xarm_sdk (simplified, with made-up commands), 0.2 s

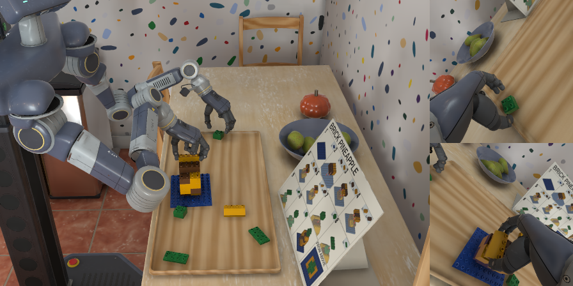R 424 30 862, -1 -1 -100, 100 6 -1, 57, tips 15 10 125, 23 82 125, 6 82 125, -10 42 56, -22 41 51. L 517 321 790, 0 0 -100, -91 42 0, 56, tips 15 -11 124, 23 -82 125, 6 -82 125, -10 -40 66, -21 -39 60. Base. Camera 512 -1270 1734, 0 84 -54, 100 -1 -2
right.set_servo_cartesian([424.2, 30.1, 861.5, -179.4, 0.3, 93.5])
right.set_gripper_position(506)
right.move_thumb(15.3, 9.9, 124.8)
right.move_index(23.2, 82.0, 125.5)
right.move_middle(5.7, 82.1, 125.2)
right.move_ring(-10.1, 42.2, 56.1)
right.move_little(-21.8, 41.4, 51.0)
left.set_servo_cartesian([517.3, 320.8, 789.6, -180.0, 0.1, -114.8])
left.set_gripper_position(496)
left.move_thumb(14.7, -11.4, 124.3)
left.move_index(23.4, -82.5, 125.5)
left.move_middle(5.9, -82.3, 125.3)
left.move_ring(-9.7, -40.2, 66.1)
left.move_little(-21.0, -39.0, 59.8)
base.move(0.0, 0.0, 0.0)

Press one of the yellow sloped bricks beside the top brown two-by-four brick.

right.set_servo_cartesian([424.1, 28.9, 850.0, -179.4, 0.3, 93.4])
right.set_gripper_position(374)
right.move_thumb(18.4, 52.8, 113.6)
right.move_index(22.3, 60.3, 121.6)
right.move_middle(5.3, 60.4, 119.2)
right.move_ring(-10.6, 41.7, 56.6)
right.move_little(-21.1, 40.6, 51.7)
left.set_gripper_position(463)
left.move_thumb(14.7, -12.4, 124.3)
left.move_index(23.4, -80.5, 125.5)
left.move_middle(5.9, -80.3, 125.3)
left.move_ring(-10.7, -40.2, 66.1)
left.move_little(-21.2, -39.1, 59.4)
